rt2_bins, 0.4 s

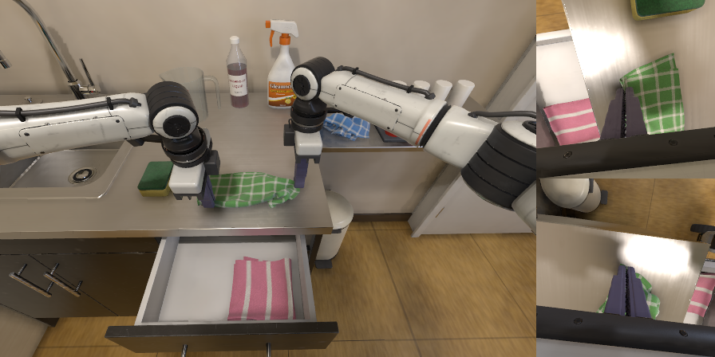R 573 -77 924, 0 0 -100, -100 0 0, 3. L 503 135 935, 18 0 -98, 98 0 18, 3. Base. Head 0 46. Camera 150 0 1370, 70 0 -72, 0 -100 0

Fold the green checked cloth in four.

0 120 129 145 129 135 128 249 125 127 133 128 137 128 248 128 128 128 128 128
